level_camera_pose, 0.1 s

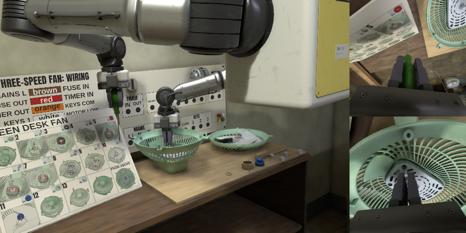R -46 320 1115, 0 100 -4, 98 -1 -18, 6. L -199 137 937, 0 100 0, 100 0 8, 19. Base. Camera 431, -1 20 98, 100 6 0
R488580529500600496598499482006 L450534484500600500600500508019 B500500500

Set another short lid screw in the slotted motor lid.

R488581529500600497598500482007 L450534484500600500600500508012
